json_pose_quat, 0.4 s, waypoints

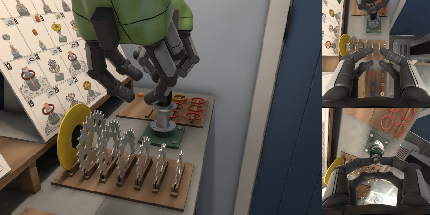R 508 -56 139, 0 0 -100, -90 -43 0, 11, tips 18 -13 130, 18 14 131, -18 7 128, -18 -6 127. L 497 129 190, 0 -53 -85, -100 0 0, 12, tips 18 14 147, 18 -14 146, -18 -14 146, -18 14 146. Base. Camera 397 435 300, 22 -89 -41, -97 -24 2
{"right": {"position": [0.508, -0.056, 0.139], "rotation": [0.001, 0.844, -0.536, 0.001], "gripper": 0.011, "thumb": [0.018, -0.013, 0.130], "index": [0.018, 0.014, 0.131], "middle": [-0.018, 0.007, 0.128], "ring": [-0.018, -0.006, 0.127]}, "left": {"position": [0.497, 0.129, 0.190], "rotation": [0.193, 0.681, -0.679, 0.195], "gripper": 0.012, "thumb": [0.018, 0.014, 0.147], "index": [0.018, -0.014, 0.146], "middle": [-0.018, -0.014, 0.146], "ring": [-0.018, 0.014, 0.146]}, "base": [0.000, 0.000, 0.000]}

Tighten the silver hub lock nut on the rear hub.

{"right": {"position": [0.525, -0.057, 0.138], "rotation": [0.001, 0.494, -0.870, 0.000], "gripper": 0.000, "thumb": [0.018, -0.010, 0.128], "index": [0.018, 0.006, 0.128], "ring": [-0.018, -0.006, 0.128]}, "left": {"rotation": [0.194, 0.681, -0.679, 0.195], "thumb": [0.018, 0.014, 0.146]}}
